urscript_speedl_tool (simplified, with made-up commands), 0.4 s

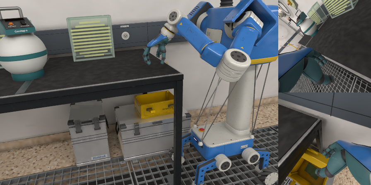R 147 381 1778, -31 78 -55, -28 48 83, 50, tips 15 15 124, 21 79 126, 4 79 126. L 66 254 1027, 0 100 1, 98 0 -19, 48, tips 15 -15 125, 21 -78 126, 4 -78 125. Base. Camera 1172, -2 37 93, 100 6 0

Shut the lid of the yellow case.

right: speedl(in_tool([0.037, 0.112, 0.079, 0.01, 0.12, 0.13]), a=5)
right: rq_move(123)
right: set_thumb([0.000, 0.000, 0.000])
right: set_index([0.000, 0.000, 0.000])
right: set_middle([0.000, 0.000, 0.000])
left: speedl(in_tool([0.001, -0.001, 0.000, 0.00, 0.00, 0.00]), a=5)
left: rq_move(129)
left: set_thumb([0.000, 0.000, 0.000])
left: set_index([0.000, 0.000, 0.000])
left: set_middle([0.000, 0.000, 0.000])
set_base([0.000, 0.000, 0.000])
